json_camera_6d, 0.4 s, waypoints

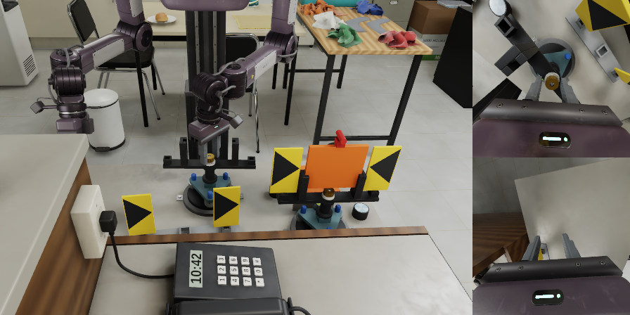R -412 12 982, 0 96 27, -7 -27 96, 44. L -74 -3 1052, -3 81 59, -65 43 -63, 37. Base. Camera 764, 3 -81 -58
{"right": {"position": [-0.412, 0.012, 0.982], "rotation": [-0.997, 0.020, -0.069, -0.071, -0.267, 0.961], "gripper": 0.044}, "left": {"position": [-0.074, -0.003, 1.052], "rotation": [0.760, 0.399, -0.513, -0.649, 0.431, -0.626], "gripper": 0.037}, "base": [0.000, 0.000, 0.000]}

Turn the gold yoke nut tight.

{"right": {"position": [-0.413, 0.012, 0.982], "rotation": [-0.997, 0.020, -0.068, -0.071, -0.268, 0.961], "gripper": 0.044}, "left": {"position": [-0.074, -0.003, 1.052], "rotation": [0.989, -0.064, 0.134, 0.146, 0.584, -0.799], "gripper": 0.037}, "base": [0.000, 0.000, 0.000]}
